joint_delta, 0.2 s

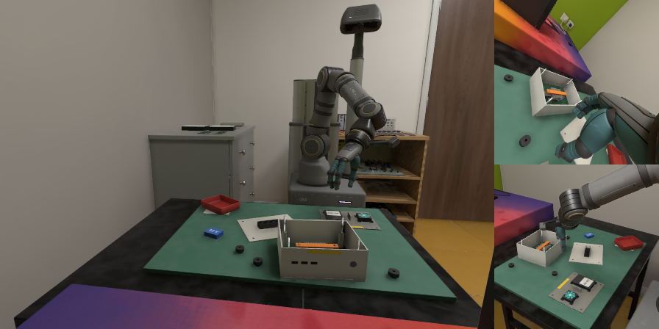R joints -69 7 -48 116 -48 50 94, 471 52 812, 8 -9 -99, 71 -69 12, 56, tips 12 5 104, 20 73 106, 5 74 106. Torso joints 337. Base. Camera 1182 -65 1010, -96 -19 -21, -20 98 0

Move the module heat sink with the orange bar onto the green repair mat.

R599523501466586351265501t500500500i500500500m500500500 B500500500
